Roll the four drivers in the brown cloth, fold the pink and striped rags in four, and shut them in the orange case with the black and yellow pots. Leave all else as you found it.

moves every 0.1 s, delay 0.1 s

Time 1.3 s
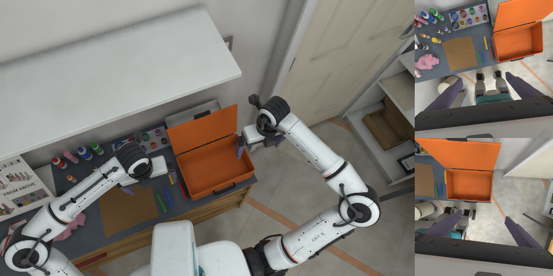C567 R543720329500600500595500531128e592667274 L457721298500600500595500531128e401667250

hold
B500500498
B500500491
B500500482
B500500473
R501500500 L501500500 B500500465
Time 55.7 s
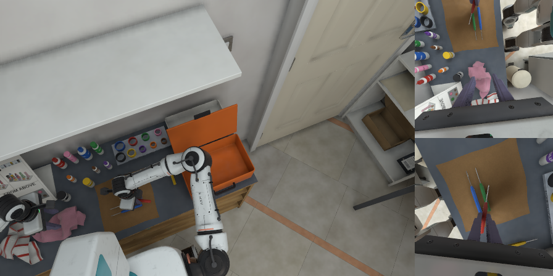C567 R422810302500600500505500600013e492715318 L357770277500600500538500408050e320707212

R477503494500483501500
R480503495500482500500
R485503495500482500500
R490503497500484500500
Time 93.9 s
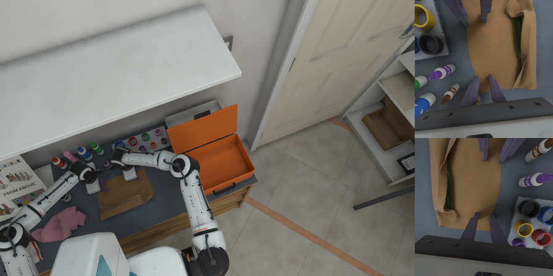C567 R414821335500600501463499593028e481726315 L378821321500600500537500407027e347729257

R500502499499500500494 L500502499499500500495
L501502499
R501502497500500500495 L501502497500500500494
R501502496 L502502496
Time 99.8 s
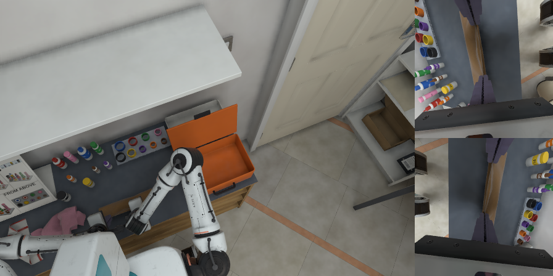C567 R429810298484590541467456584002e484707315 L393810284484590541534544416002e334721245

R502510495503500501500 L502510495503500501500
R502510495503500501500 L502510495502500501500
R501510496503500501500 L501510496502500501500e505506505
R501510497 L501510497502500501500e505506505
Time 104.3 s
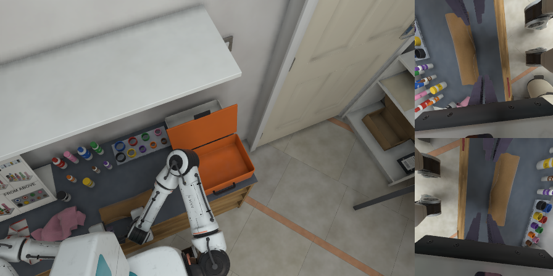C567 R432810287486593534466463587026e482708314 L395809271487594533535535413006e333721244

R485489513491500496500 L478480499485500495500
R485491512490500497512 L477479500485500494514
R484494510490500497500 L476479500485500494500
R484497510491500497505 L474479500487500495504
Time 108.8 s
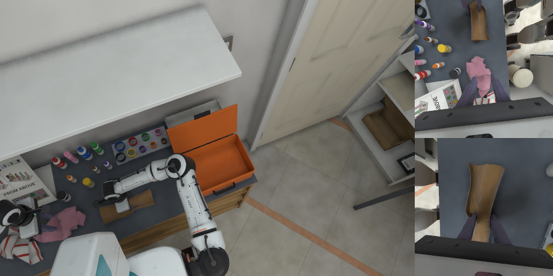C567 R411821301500600500463500593040e478722314 L350778274501600500539500408040e318708206

hold
R500500500500500500497
hold
R500500500500500500497
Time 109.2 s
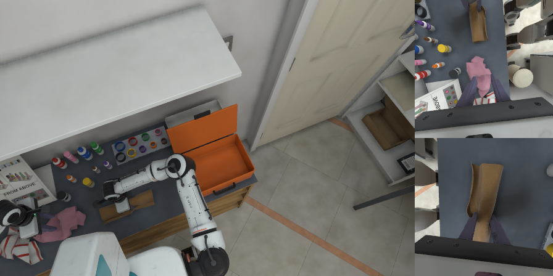C567 R411821301500600500463500593037e478722314 L350778274501600500539500408040e318708206

hold
R500500499500500500497
hold
hold
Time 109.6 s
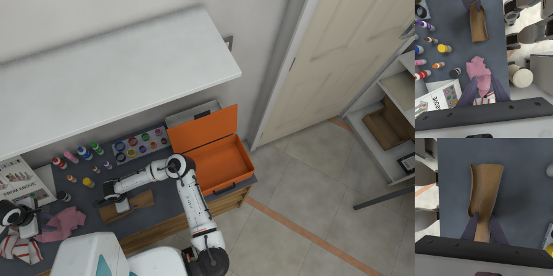C567 R411821301500600500463500593031e478722314 L350778274501600500539500408040e318708206

R500500500
R500500500500500500497
hold
R500501500500500500497
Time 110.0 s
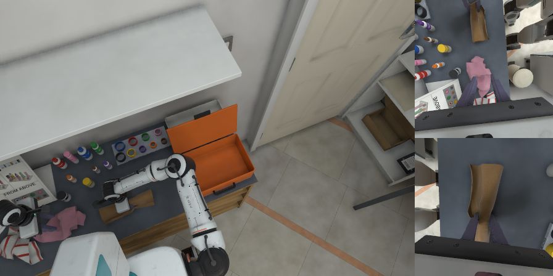C567 R411821301500600500463500593029e478722314 L350778274501600500539500408040e318708206

hold
hold
hold
hold
hold
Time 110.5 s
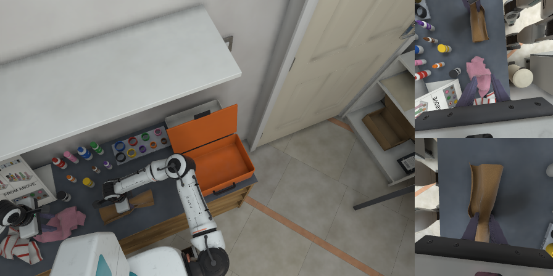C567 R411821301500600500463500593029e478722314 L350778274501600500539500408040e318708206

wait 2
R500496500
R501490500
R501485501
R501481500500500500497
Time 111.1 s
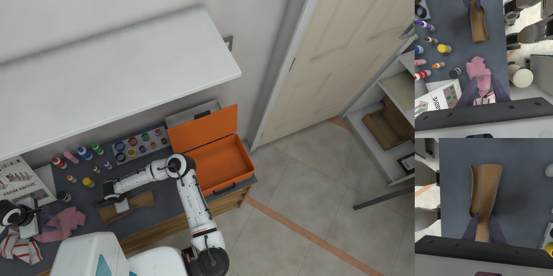C567 R411819301500600500463500593027e478721314 L350778274501600500539500408040e318708206

R501480500
R501479501
R502479501e504486500
R502481500e502485499
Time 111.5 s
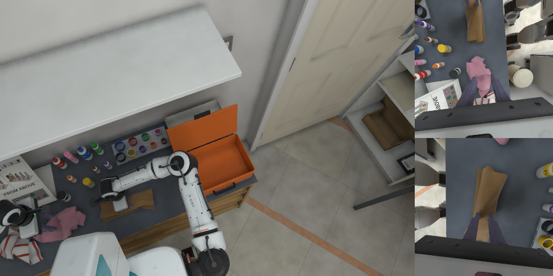C567 R412810302500600500463500593024e481716315 L350778274501600500539500408040e318708206

R501488500e501491499
Re501498500
hold
R500500500
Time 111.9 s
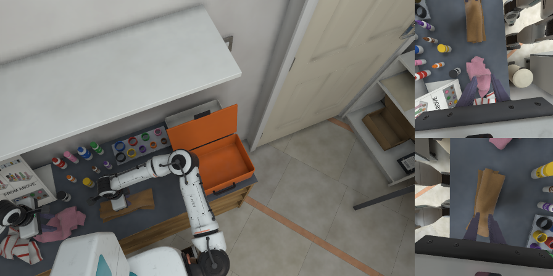C567 R412805302500600500463500593024e482712315 L350778274501600500539500408040e318708206

L501500500500500500497
R504500500 L507505502
R510500499 L515512503500500500494
R516501499 L524519505
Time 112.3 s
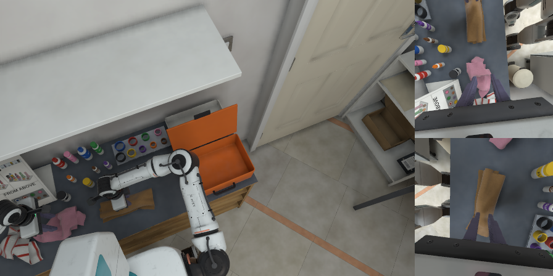C567 R413805301500600500463500593024e482712315 L351779275501600500539500408040e318708207

R519501499 L531524507500501500494
R519502499 L533527507500501500495
R517503499 L532527507
R515503498 L531525506501500499495e509503526
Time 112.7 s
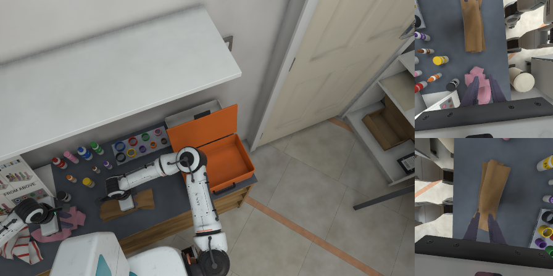C567 R420805301500600500463500593024e489711317 L363789277500600499538499407029e320710217

R512503497 L529524505501501499500
R510505497 L528524505501501500500
R509507496501500500500 L528524505502500500496
R509509496 L528523505502500501500
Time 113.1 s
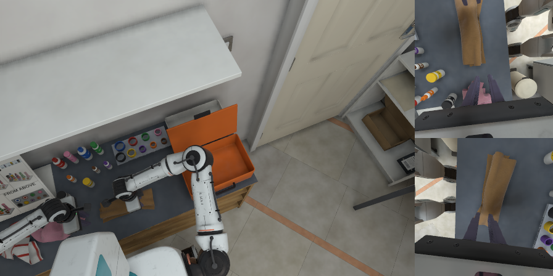C567 R426807300500600500463500593024e493711317 L376799280500600500537500407024e324712229

R507510496501500501500 L526522504502500501500
R505511497501500501500e500501500 L521520504503500500500
R503511497502500500500 L514518503503500500500
R501510498 L507517502
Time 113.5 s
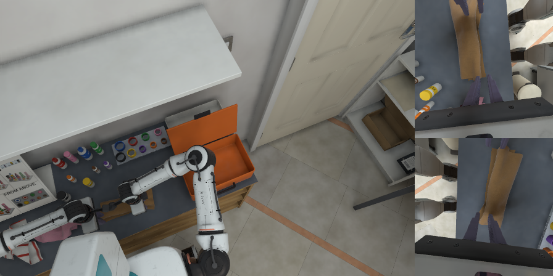C567 R429811299499600502463498593024e495712318 L387809282499600503537504407020e330717239

R501509500 L503515502501500500497
R501509500 L501513501
R500508500 L500512501
R499507500 L500509502e501502502
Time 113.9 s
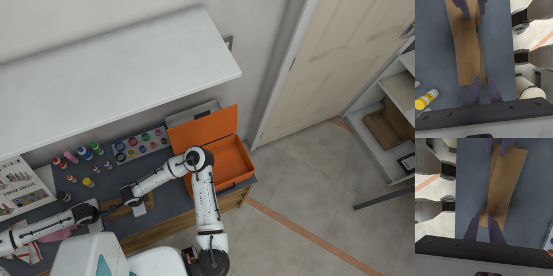C567 R429816298499600503463497593024e493714318 L389816283498600505537505407020e331721241

R499505500 L500506502e501500502
hold
hold
hold
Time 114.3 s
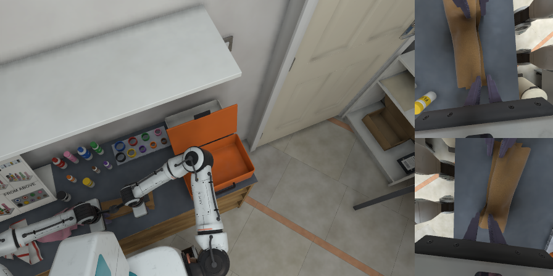C567 R429818298499600503463497593024e493715318 L389819284499600505537505407017e332722242

R501503502 L498501502500500500496
R501507503 L497503504501500501500
R501508503499500500500 L498505504502500501500
R500506502498500500500 L500505503502500501500
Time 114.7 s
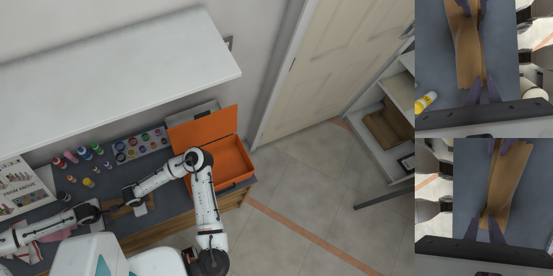C567 R429820299499600503463497593024e493716318 L388820284498600506537506407017e332722242

R500505501 L500505501
R500505501 L499507500
L498506499500500500500
R500503500500500499500
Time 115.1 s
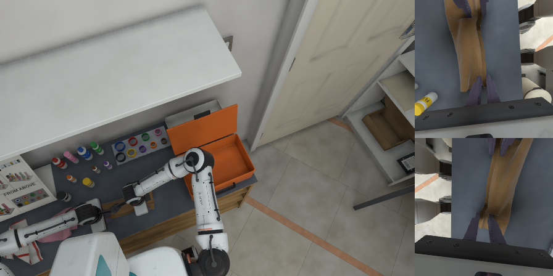C567 R429821299499600502463498593024e493718318 L389821285498600508537508407013e332723243

R500503500500500499496
hold
hold
hold
hold
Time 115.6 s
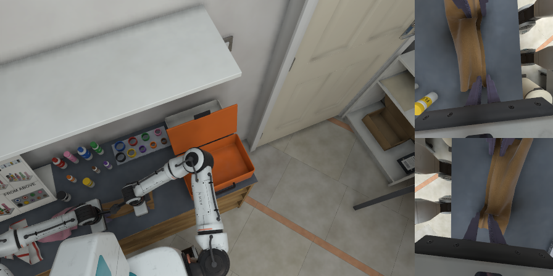C567 R429821299499600502463498593024e493718318 L389821285498600509537509407013e332723242

hold
hold
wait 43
R501503500499500499495
R501503501
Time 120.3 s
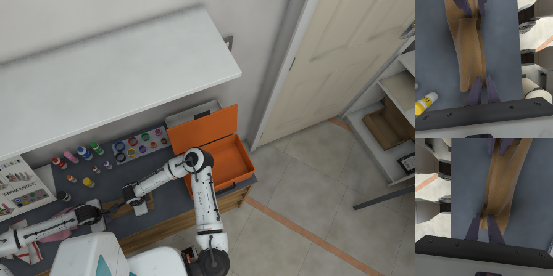C567 R429821299499600502463498593020e493718318 L389821285498600509537509407013e332723242

R500503502500500500494 L498504500499500501496
R500503502
R500503503 L498503500499499500496
R500503502499500499495 L498504500499499500497
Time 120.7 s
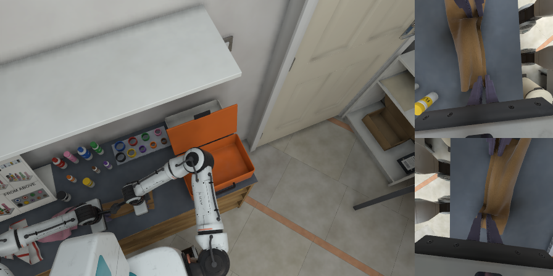C567 R429821300498600502463497593014e493718318 L388821285498600509537509407009e332723243

R500503503 L498504501
R500503502500500499497 L498504500499500501497
R500503502 L498504501
R501503501500500500497
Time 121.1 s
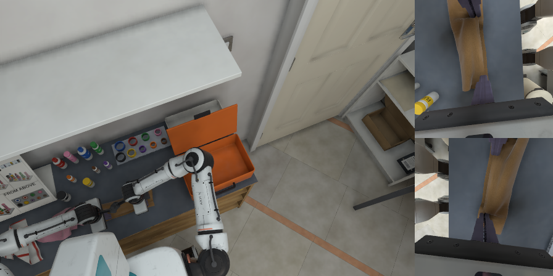C567 R429821301499600502463498593003e493718318 L388821286498600509537509408000e332723243

hold
hold
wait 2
R501501500499500499504 L498500497
R501500500 L498495495498500500510
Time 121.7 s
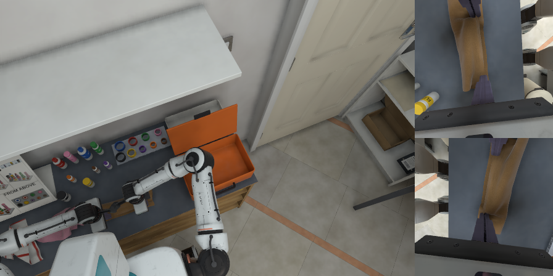C567 R429821301498600502463498593002e493718318 L388821286498600509537509408000e332723243

R500497501499500499500 L499491494498500499507
R500493501499500499500 L500487494498500499509
R500490501 L500489493497500500500
R499489501 L499492494497500500500
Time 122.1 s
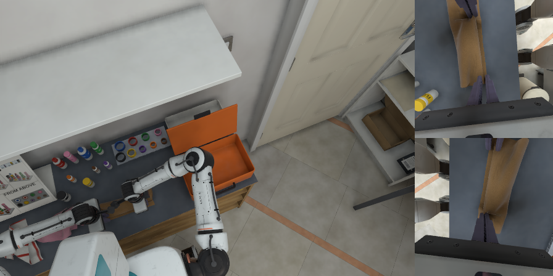C567 R429819301500600500463500593002e493717318 L388817284499600506537506407010e331721241

R499488502 L500494494498500499500
R498486504 L500495494498500499508
R498485505 L500496494498500499500
R497486506 L500497495498500499504
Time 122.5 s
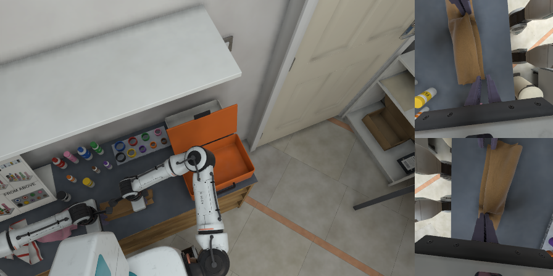C567 R428814302500600500463500593002e495715318 L388814281499600503537503407016e330720240

R497487507499500500500 L500498495
R497487508 L500499496498500500503
R496488508499500500500e500494499 L499500497
R497490508499500499500e498494499 L499500497500500500503e500497498
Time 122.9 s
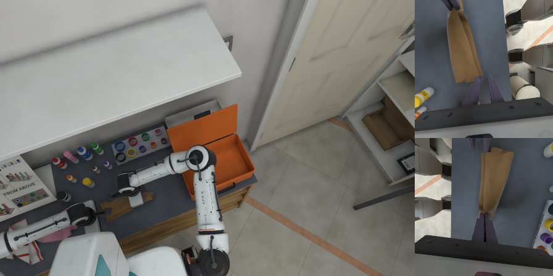C567 R427808305500600499463500593002e496712318 L388813279500600500537500407023e329719239

R497492509498500499500e498497499 L499500497
R496492511498500499500 L499500498500500500503
R495492513 L499500498
R495493512499500500500 L499500498
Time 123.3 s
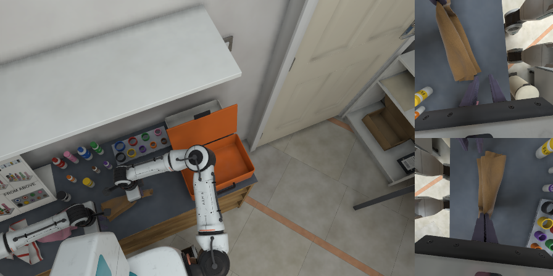C567 R425804309501600497463503593002e495711318 L387813278500600500537500407029e329718238

R496495510499500500500
R498497508499500500500 L499501500
hold
hold
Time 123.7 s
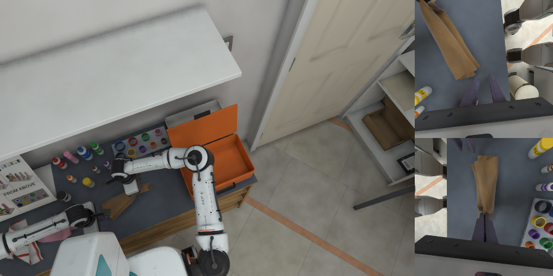C567 R424802314502600495463505593002e494711317 L387813277500600500537500407029e329718238

hold
hold
R500503499
R500507498501500500500
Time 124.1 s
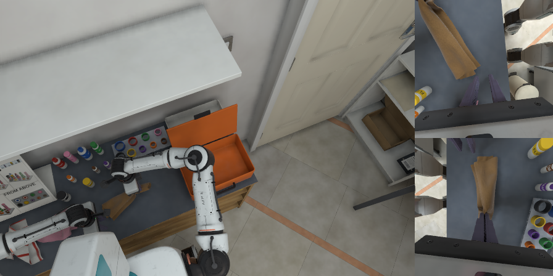C567 R424802314501600495463505593002e494711318 L387813277500600500537500407029e329719238

R501511496502500500500
R502513495502500501500
R502514494502500501500
R502514494502500501500
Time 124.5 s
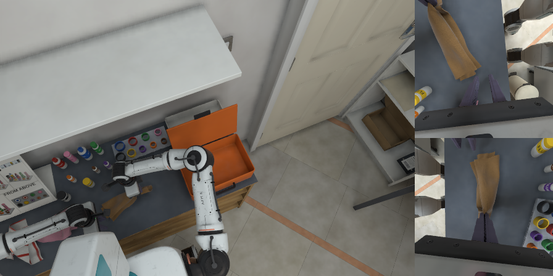C567 R424806313501600498463503593002e494713318 L387813277500600500537500407029e329719238

R502513493e498502500
R502512493
R502511492
R504512491
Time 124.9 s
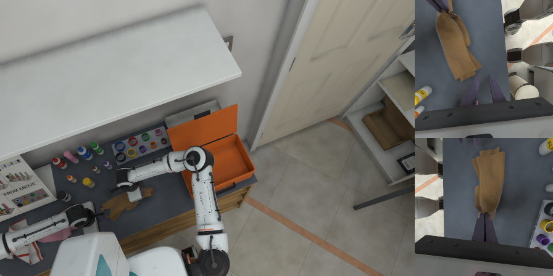C567 R425812310500600499463501593002e493714318 L387813277500600500537500407029e329719238

R504511490501500500500
R504510490
R503508492
R502506494
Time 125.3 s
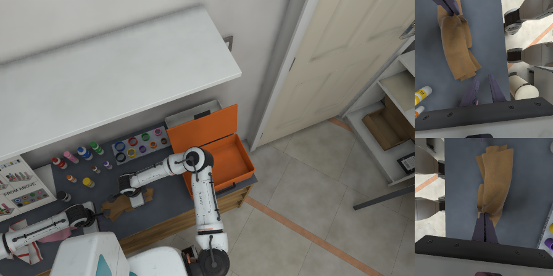C567 R427816306500600500463500593002e493716318 L387813277500600500537500407029e329719238

hold
R500501499
hold
hold
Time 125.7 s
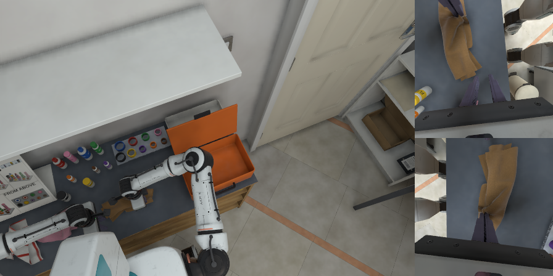C567 R427818304500600500463500593002e493717318 L387813277500600500537500407029e329719238

hold
R500500500500500500518
hold
hold
hold
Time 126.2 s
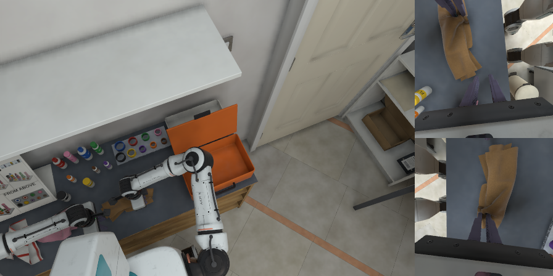C567 R427818304500600500463500593020e493717318 L387813277500600500537500407029e329719238

hold
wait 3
R501497500
R502493499
R503490499
